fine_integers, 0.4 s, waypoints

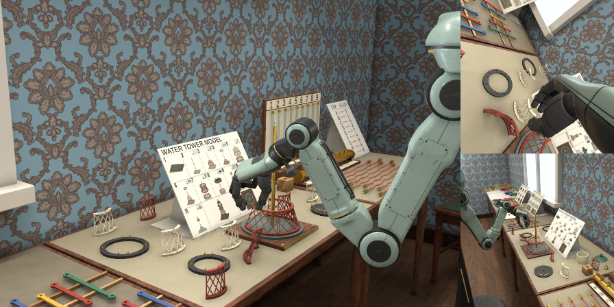R 499 -242 912, -5 -32 -95, 94 -32 6, 23, tips 19 35 149, 31 77 150, 8 77 150, -13 49 79. Base. Camera 728 1038 1348, -13 -97 -22, -99 13 1
49896,-24215,91172,23596,16679,-3346,2330,1896,3489,14889,3059,7718,14967,796,7740,14956,-1350,4875,7943,0,0,0

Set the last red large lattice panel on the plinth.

50971,-24521,89537,22062,15741,-7139,2330,1895,3427,14876,3057,7721,14965,793,7682,14965,-1353,4895,7911,-94,0,-1
